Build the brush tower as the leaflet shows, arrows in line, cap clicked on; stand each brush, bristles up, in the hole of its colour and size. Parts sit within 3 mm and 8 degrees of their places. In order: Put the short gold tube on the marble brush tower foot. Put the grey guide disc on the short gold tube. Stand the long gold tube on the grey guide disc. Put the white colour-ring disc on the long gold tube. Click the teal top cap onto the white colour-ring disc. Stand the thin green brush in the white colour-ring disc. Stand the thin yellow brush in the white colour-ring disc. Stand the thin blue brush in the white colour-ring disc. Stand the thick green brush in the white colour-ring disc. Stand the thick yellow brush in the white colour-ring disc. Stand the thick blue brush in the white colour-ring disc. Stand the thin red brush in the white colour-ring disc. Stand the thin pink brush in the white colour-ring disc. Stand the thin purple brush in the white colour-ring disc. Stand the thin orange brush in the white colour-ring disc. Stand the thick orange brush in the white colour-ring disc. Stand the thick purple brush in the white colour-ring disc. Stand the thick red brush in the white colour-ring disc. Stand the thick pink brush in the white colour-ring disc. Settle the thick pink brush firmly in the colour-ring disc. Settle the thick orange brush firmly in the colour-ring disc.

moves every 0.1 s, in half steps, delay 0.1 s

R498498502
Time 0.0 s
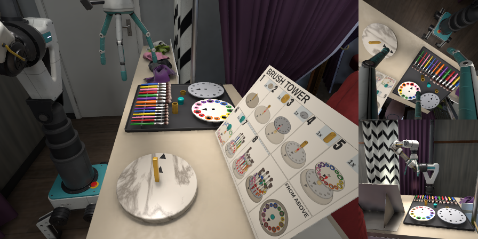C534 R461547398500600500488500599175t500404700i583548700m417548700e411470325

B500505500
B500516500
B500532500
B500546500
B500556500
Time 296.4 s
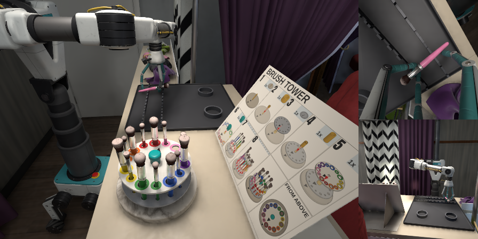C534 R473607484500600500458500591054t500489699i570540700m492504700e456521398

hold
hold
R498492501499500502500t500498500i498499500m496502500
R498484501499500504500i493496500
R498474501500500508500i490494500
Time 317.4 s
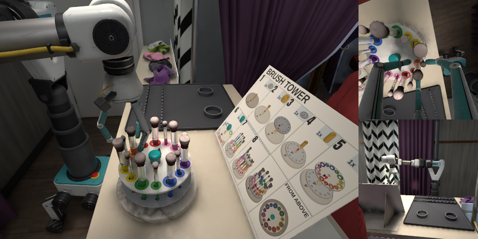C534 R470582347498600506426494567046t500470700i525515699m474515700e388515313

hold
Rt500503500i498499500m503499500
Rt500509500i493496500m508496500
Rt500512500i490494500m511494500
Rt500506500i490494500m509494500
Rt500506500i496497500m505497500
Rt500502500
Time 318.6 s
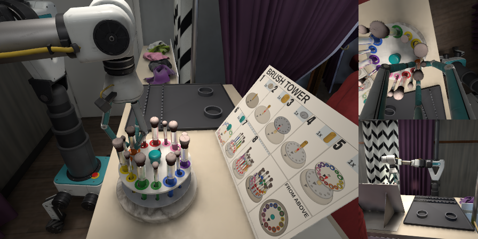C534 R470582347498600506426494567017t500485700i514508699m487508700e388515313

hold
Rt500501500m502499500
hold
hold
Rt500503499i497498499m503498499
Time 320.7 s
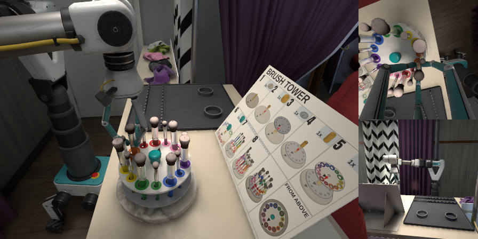C534 R470581348499600502426498568013t500488699i512507699m489506699e389514314

hold
R496500501
R496504501
R494506500
R494504500501500498500
R496500499
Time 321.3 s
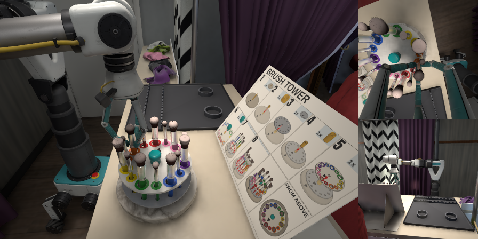C534 R470582348499600502426498568013t500488699i512507699m489506699e389514314

hold
Ri485492494m515492494
Rt500511496
Rm516492494
hold
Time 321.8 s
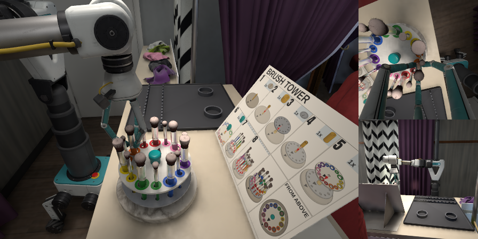C534 R470582348500600503426498568013t500488698i512507699m490506699e387515313

Rt500508498i488493496m512493496
Rt500503500i496498499m504497499
Rt500499500i501500500m499500500
Rt500499500i501501500m499501500
Rt500498500i501501500m499501500
Rt500498500i502501500m498501500
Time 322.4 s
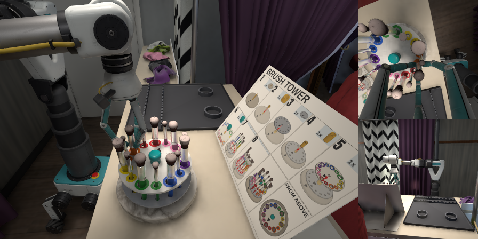C534 R470582348500600503426498568017t500486699i514508699m488507699e387515313

R497492503t500494500i505503500m494503500
R497478503t500488500i510505500m489506500
R499458502t500484500i513508500m486508500
R499430502t500483500i515509500m485509500
R499404502t500486500i512507500m488507500
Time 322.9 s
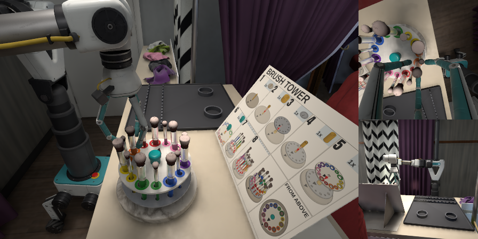C534 R470579348500600503426498568048t500469699i526515699m474515700e387514313

R497380503e510466507
R497366503
R497370503
R497382503m499500500
R499406502
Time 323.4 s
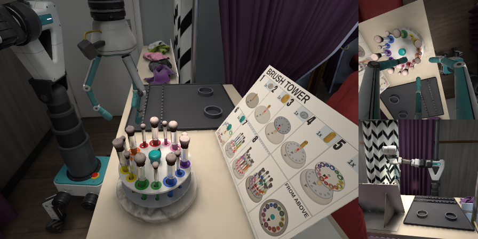C534 R470556348500600503426498568069t500459699i535521699m465520699e390508315

R499430502
R499458502
hold
R497490503
hold
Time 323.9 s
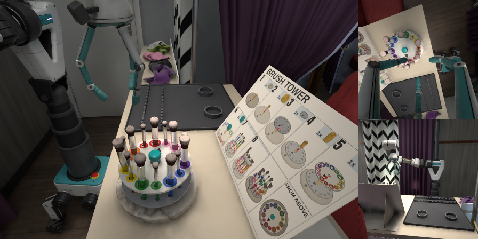C534 R470546348500600503426498568069t500459699i536521699m465520699e392504316

hold
hold
hold
hold
hold
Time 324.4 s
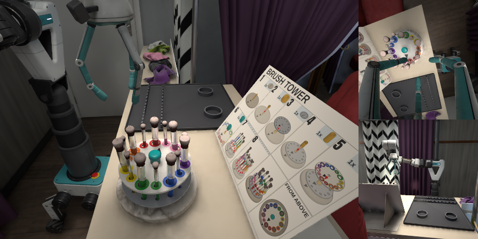C534 R470546348500600503426498568069t500459699i536521699m465520699e392504316

hold
hold
hold
hold
hold
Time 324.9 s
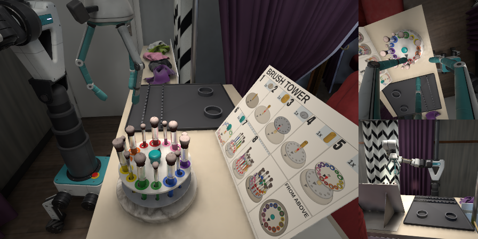C534 R470546348500600503426498568069t500459699i536521699m465520699e392504316

done
